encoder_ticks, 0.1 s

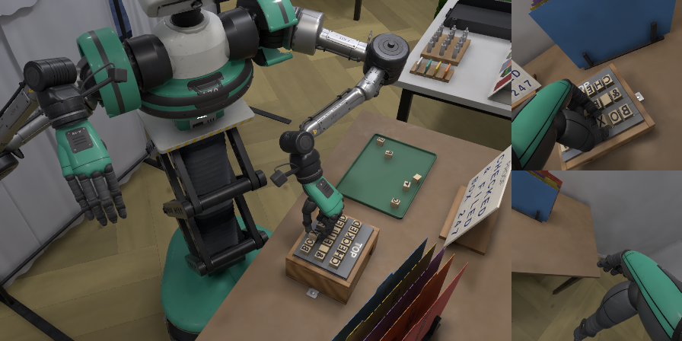R joints 24 70 23 139 80 -106 41, 352 -302 365, 0 0 -100, 100 0 0, 96, tips 15 -12 123, 21 106 124, 4 106 125, -13 107 122, -28 104 102. L joints 84 44 -96 121 44 -84 114, 454 86 109, -2 -20 -98, -88 -47 11, 8, tips 15 -30 124, 15 -60 126, 6 -45 63, -10 -43 56, -22 -42 51. Torso joints 269. Base. Camera 983 -316 954, -64 31 -70, 48 88 -5
2325,2847,2310,3631,2956,839,2511,96,15,-12,123,21,106,124,4,106,125,-13,107,122,-28,104,102,3005,2546,957,3420,2545,1091,3343,8,15,-30,124,15,-60,126,6,-45,63,-10,-43,56,-22,-42,51,269,0,0,2048

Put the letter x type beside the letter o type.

2325,2847,2310,3631,2956,839,2511,96,15,-12,123,21,106,124,4,106,125,-13,107,122,-28,104,102,3003,2549,953,3421,2536,1093,3343,0,16,-39,122,17,-51,123,6,-45,63,-10,-43,56,-21,-42,51,269,0,0,2048
